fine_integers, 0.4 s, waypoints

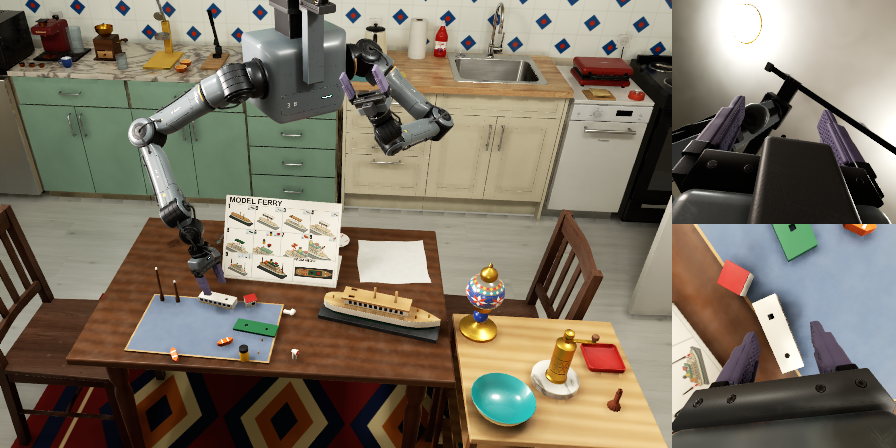R 217 -452 94, 28 15 -95, 48 -88 0, 64. L 384 -10 795, -12 -45 89, 78 50 37, 94. Base. Camera 1710 -924 1379, -70 44 -56, 53 85 1
21740,-45241,9421,-29322,-7474,-4816,6381,38397,-1014,79463,4921,989,-9212,9400,0,0,0

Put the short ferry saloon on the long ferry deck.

20851,-44370,6413,-28170,-10406,-4434,6381,38388,-988,79461,4927,992,-9213,9400,1,19,0
